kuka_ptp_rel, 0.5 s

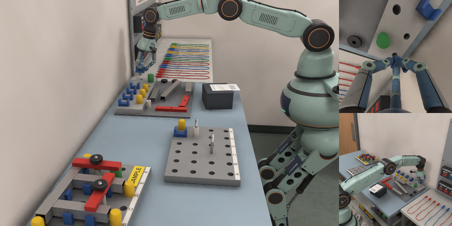R joints 7 60 35 3 65 -8, 730 -79 939, 21 1 -98, 98 1 21, 6, tips 0 -14 147, 7 7 145, -7 6 145. Torso joints 277. Base. Camera 433 1397 1370, 10 -91 -41, -99 -11 0

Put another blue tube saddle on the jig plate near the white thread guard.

PTP_REL {A1 -6.31, A2 -13.80, A3 19.27, A4 -0.72, A5 -4.22, A6 -6.31}
GRIP(0.0)
